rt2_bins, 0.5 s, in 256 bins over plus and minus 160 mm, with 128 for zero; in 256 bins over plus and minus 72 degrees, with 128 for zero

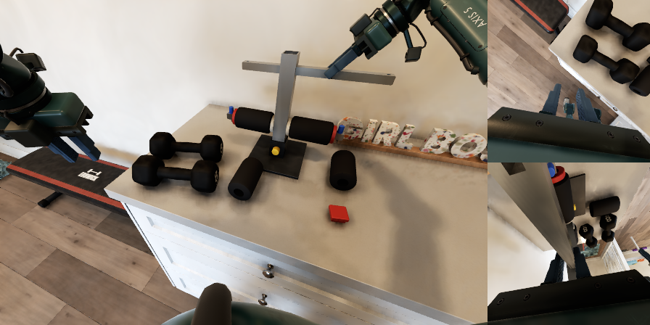R 607 -288 296, 30 56 -77, -88 47 0, 20. L 447 257 210, 28 0 -96, 0 -100 0, 30. Base. Head -7 40. Camera 114 -11 440, 76 -9 -64, -12 -99 0

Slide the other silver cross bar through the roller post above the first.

0 145 161 128 128 128 128 254 128 128 128 128 128 128 185 128 128 128 128 128
